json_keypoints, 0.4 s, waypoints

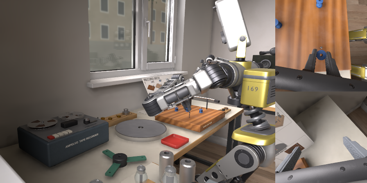R 549 -404 952, 54 -14 -83, -24 -97 0, 110. L 308 44 838, -3 -47 -88, -100 7 0, 22. Base. Camera -435 1052 1172, 76 -62 -19, -63 -77 1
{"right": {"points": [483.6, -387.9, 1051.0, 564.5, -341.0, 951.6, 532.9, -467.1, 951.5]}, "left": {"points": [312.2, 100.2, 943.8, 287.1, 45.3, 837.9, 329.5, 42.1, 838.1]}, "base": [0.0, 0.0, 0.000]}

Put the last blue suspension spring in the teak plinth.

{"right": {"points": [483.5, -388.0, 1051.0, 564.4, -341.2, 951.5, 532.8, -467.3, 951.4]}, "left": {"points": [311.8, 86.6, 942.1, 291.5, 31.4, 836.2, 324.9, 29.0, 836.4]}, "base": [-0.2, 0.0, 0.000]}
